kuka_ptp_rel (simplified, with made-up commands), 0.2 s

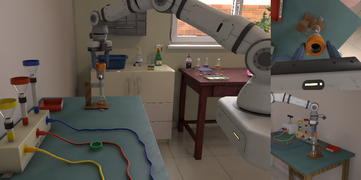R joints 34 57 49 0 74 -168, 657 -407 214, 0 0 -100, -73 -69 0, 59. Torso joints 545. Camera 420 706 398, 5 -96 -26, -100 -6 1

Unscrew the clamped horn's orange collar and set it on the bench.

PTP_REL {A1 -0.06, A2 0.06, A3 0.07, A4 0.00, A5 -0.13, A6 0.06}
GRIP(66.0)
